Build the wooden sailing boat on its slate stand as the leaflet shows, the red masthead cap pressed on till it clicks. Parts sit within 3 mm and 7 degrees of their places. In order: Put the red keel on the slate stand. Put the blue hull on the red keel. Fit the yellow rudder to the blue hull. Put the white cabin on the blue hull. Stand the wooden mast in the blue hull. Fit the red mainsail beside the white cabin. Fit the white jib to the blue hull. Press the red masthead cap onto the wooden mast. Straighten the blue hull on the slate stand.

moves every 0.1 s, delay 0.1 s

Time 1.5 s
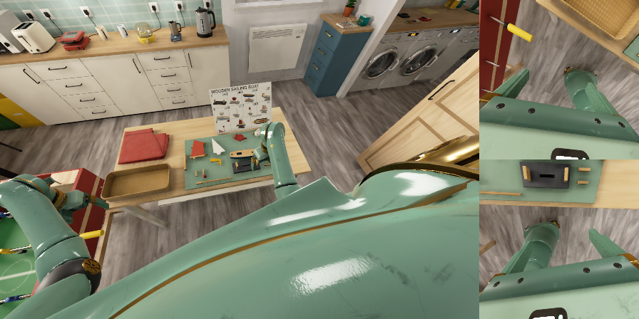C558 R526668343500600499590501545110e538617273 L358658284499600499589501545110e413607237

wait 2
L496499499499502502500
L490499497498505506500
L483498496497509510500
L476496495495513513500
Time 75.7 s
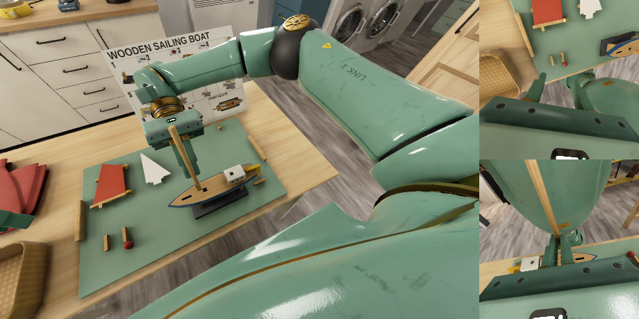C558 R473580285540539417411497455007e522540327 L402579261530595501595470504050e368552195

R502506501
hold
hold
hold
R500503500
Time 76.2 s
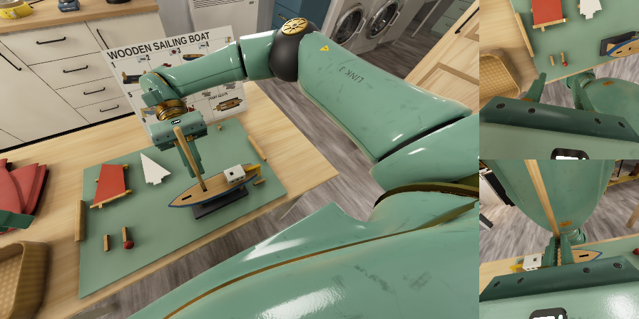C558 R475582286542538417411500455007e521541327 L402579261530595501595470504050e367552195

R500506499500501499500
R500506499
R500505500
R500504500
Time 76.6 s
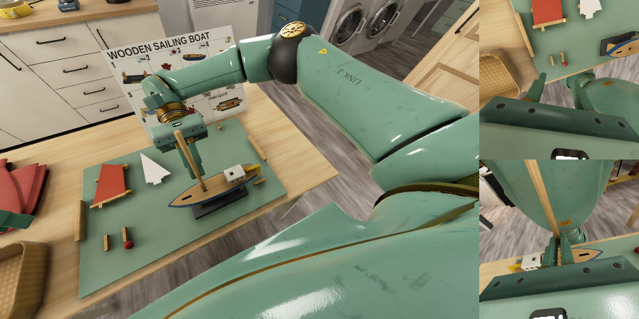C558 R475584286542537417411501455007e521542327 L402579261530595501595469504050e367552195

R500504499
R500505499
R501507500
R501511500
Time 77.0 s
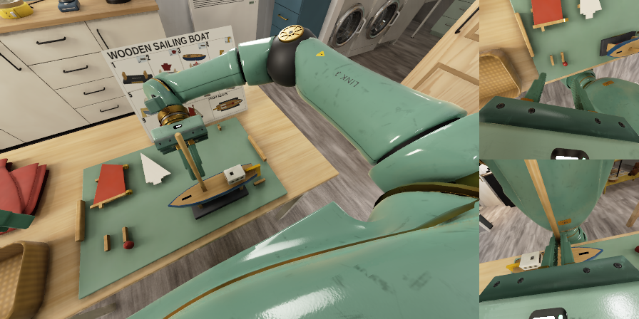C558 R474586286542537417411500455008e521543327 L402579261530595501595470504050e367552195

R501514500
R501512499
R501508499
R501505499
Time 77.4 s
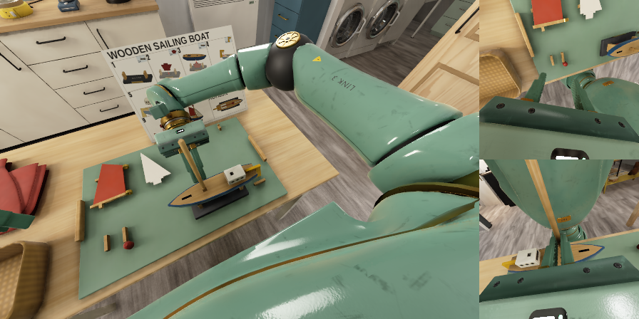C558 R475590286541537417411500455007e521545327 L402579261531595501595469504050e368552195

R500503500
hold
hold
R501500500500500500514
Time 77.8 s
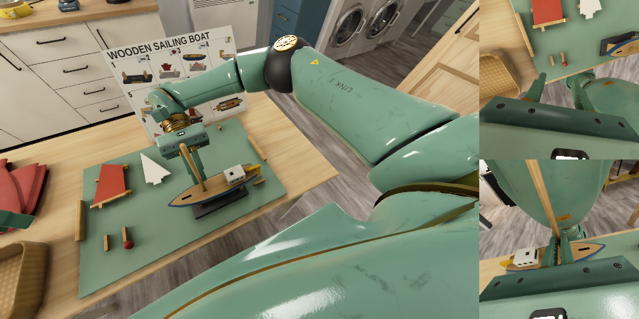C558 R474591286542537417411500455007e520546326 L402579261530595501595470504050e367552195

hold
hold
hold
R499499501 L500500501500499500540
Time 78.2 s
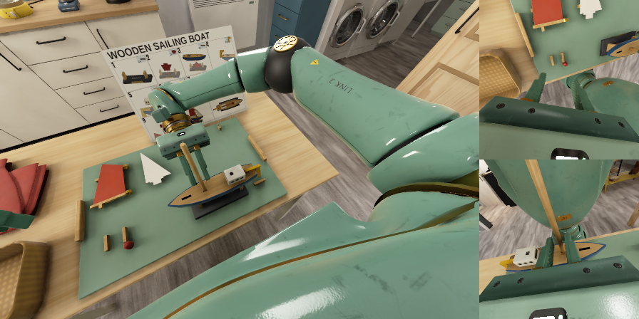C558 R475591286542537417411501455021e520546326 L402579261531595501595469504050e368552195

R497497505 L499500511498499501540
R496494511501500501500 L497501523495498503540
R497490519502500501500 L495511537492497504518
R502487524505500502500 L494522545491496505500
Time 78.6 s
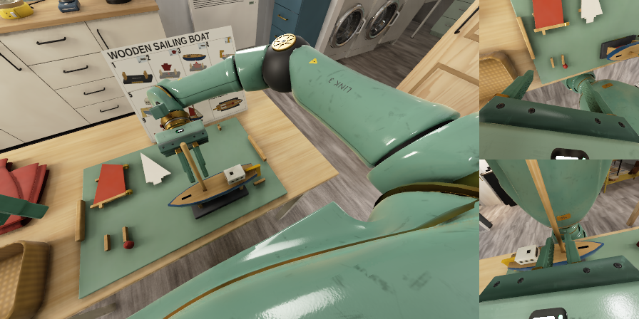C558 R474590289542538417411500455021e519545326 L401580266529596498596471507096e367553202

R519486526510500505500 L493529548490496506500e509501554
R538487526514500507500 L493531548490496507500e513499553
R549489526516500508500 L493533547491496508500
R552491524517499508500 L494535546492496508500
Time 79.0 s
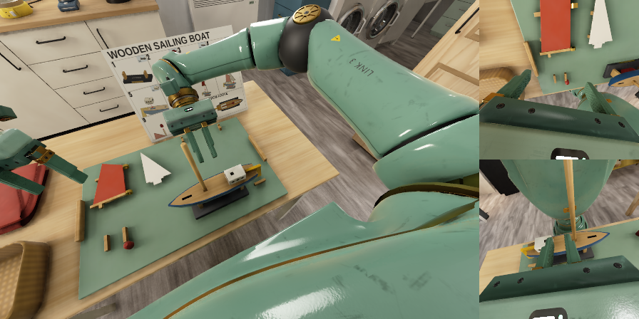C558 R481585300538551423410500456021e529535330 L398591285522596485597480516104e371553225

R551493522517499508500 L493537544492495508500
R552493522517500508500 L493538542492496508500
R553494523517500508500e563480492 L495535533493496507500
R553494522517499508500e564482485 L497529523496497506500
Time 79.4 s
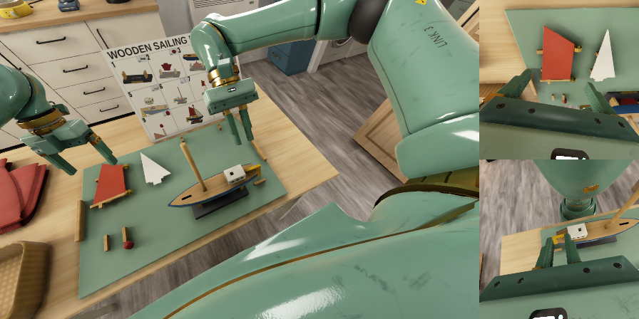C558 R503582310531573438410500456021e556525332 L395606305514595472597493524104e384558248

R553494521517499508500e562487481 L498520512498499504500
R551495520516500507500 L499511504499500502500
R543496517514500506500 L500505501
R533497513511499505500
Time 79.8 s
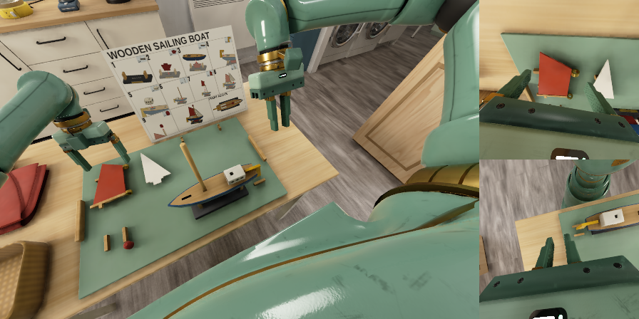C558 R525579320520589458410500456021e583520325 L394615311510594467596499526104e393561257

R521498508507499503500
R512498504503500501500
R505499502
hold
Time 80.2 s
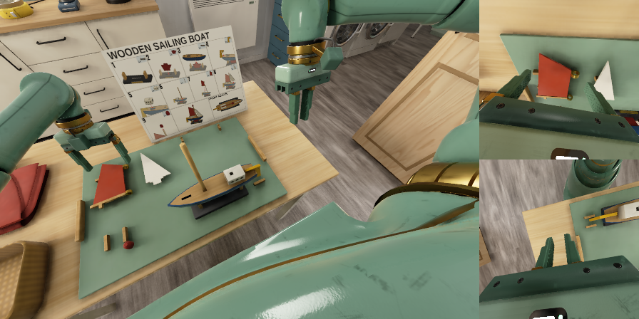C558 R534579324515594468410499455021e595521318 L393616311509594467597500526104e393561257

hold
hold
L500506498500499501500
L500512498
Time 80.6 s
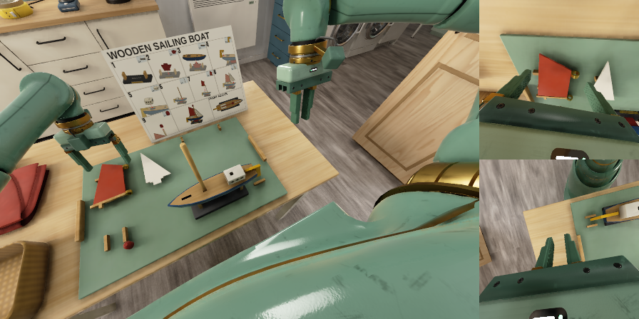C558 R535578325515594469410500456021e595521318 L393616311509594467596500526104e393561257

L499515498
L500515499
L501512499
L501508499
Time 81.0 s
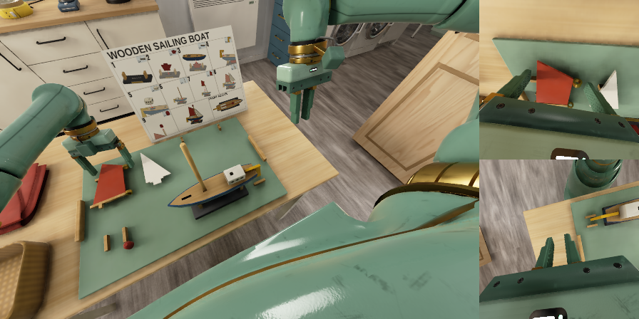C558 R535579325515594468410500456021e595521318 L393623310509594467596500527104e394565257

L500504499
L500501500
hold
hold
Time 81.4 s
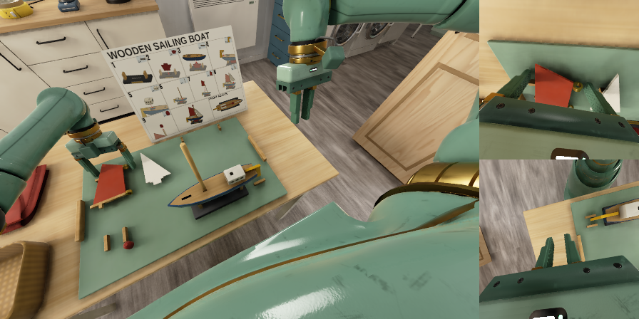C558 R535578325515594469410500456021e595521318 L393624310509594467596500527104e395566257

L500499500500500500460
L500499499500500500460
L500499499500500500460
L500499499500500500490
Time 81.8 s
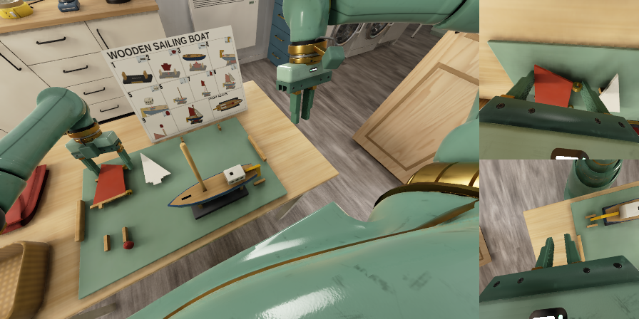C558 R535579325515594468410500456021e595521318 L393624310509594467596500527086e395566257

L500498500500500500490
L500494500500500500490
L501488500
L500480499
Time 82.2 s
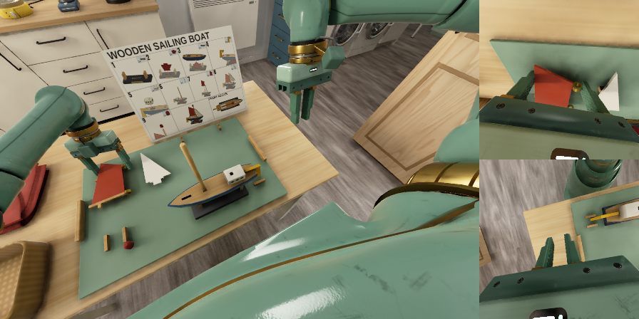C558 R535579325515594468410500456021e595521318 L393623310509594467596500527086e395565257

L500477499
L500484499
L501494499499500500500
hold
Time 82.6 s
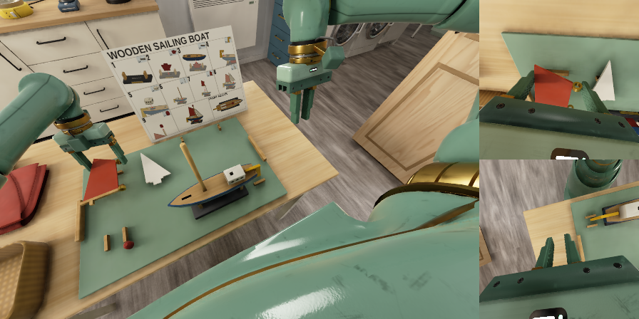C558 R535579325515594469410500456021e595521318 L393616310509594467596501527086e392561256

hold
R498493497499502506528 L503492504506496502500e494503493
R494485495496505512500 L506485508512492503500
R490478490493507518500 L510478515519490504500
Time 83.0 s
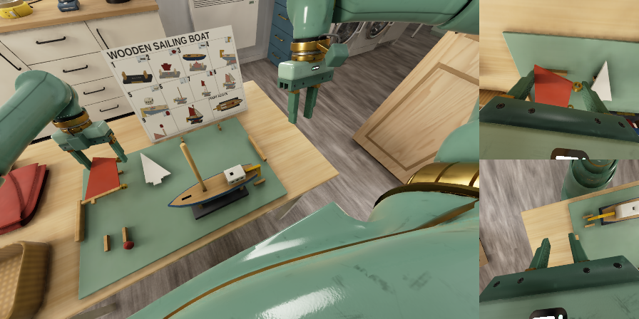C558 R535578324512594468410497457036e597522317 L394615311508595470596501529086e392561255

R485474487492509523500 L512476522524489505500
R482473485491510525500 L512476528526490505500
R482472484490510525500 L511476531527493504500
R481472484490510526500 L510477533528496504500
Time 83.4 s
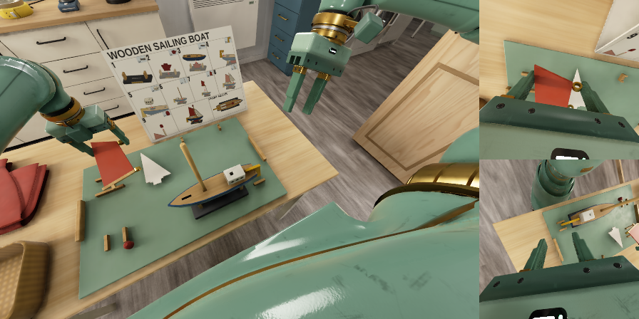C558 R528566319474586457413460472049e606528312 L399604322502600508590495544086e386563249

R481472484491510526500 L509477534529498505500
R481472484490510526500 L509476535529500505500
R481472483490510526500 L509474535529502505500
R481472483490510526500 L511470533528504506500
